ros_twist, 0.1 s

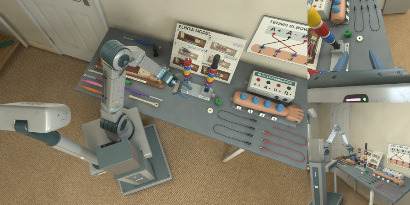R 128 -439 163, -45 -59 -67, -79 61 -1, 52. Base. Camera -359 -167 1324, 39 -5 -92, -30 -95 -8

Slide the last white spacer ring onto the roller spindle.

twist: {linear: {x: -0.139, y: -0.155, z: -0.076}, angular: {x: -0.03, y: 0.02, z: 0.30}}
gripper: {position: 0.052}
cmd_vel: {linear: {x: 0.000, y: 0.000}, angular: {z: 0.00}}
